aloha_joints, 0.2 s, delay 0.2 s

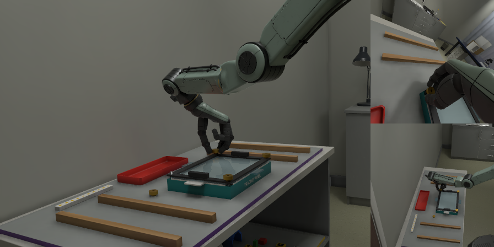R joints 37 43 46 -34 -105 113, 490 -465 80, 0 1 -100, -89 -45 0, 19, tips 19 36 149, 31 75 150, 8 74 150, -13 48 79. Torso joints 692. Base. Camera 275 878 370, 22 -96 -15, -97 -22 -6
[0.642, 0.749, 0.795, -0.595, -1.824, 1.965, 0.17, 0.019, 0.036, 0.149, 0.031, 0.075, 0.150, 0.008, 0.074, 0.150, -0.013, 0.048, 0.079, 0.692, 0.000, 0.000, 0.000]

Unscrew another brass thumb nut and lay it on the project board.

[0.632, 0.559, 1.138, -0.658, -1.702, 1.533, 0.01, 0.021, 0.053, 0.144, 0.030, 0.068, 0.148, 0.008, 0.066, 0.146, -0.013, 0.048, 0.075, 0.692, 0.000, 0.000, 0.000]
